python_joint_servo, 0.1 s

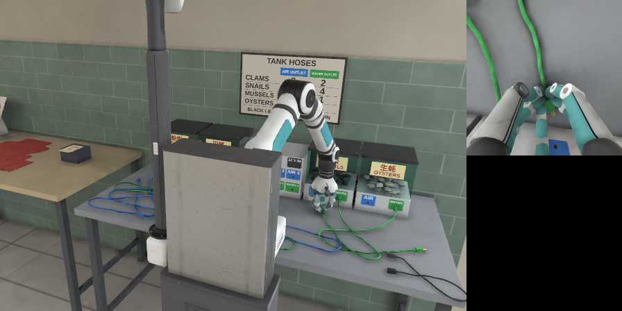R joints 17 42 95 0 43 -67, 609 -167 23, 0 0 -100, 64 77 0, 12, tips 0 -11 145, 12 -1 145, 12 12 145, -13 7 145, -6 -2 142. Torso joints 619. Base. Camera -824 -307 751, 88 34 -34, 37 -93 2
arm.servo_j([0.298, 0.733, 1.651, 0.005, 0.753, -1.174])
arm.gripper.move(0.012)
arm.move_thumb(0.000, -0.011, 0.145)
arm.move_index(0.012, -0.001, 0.145)
arm.move_middle(0.012, 0.012, 0.145)
arm.move_ring(-0.013, 0.007, 0.145)
arm.move_little(-0.006, -0.002, 0.142)
torso.move(0.619)
base.move(0.000, 0.000, 0.000)

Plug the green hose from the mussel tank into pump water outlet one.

arm.servo_j([0.263, 0.684, 1.681, 0.004, 0.772, -1.102])
arm.gripper.move(0.000)
arm.move_thumb(0.000, 0.000, 0.139)
arm.move_index(-0.006, 0.002, 0.135)
arm.move_middle(0.000, 0.000, 0.135)
arm.move_ring(0.002, -0.003, 0.135)
arm.move_little(0.004, 0.001, 0.135)
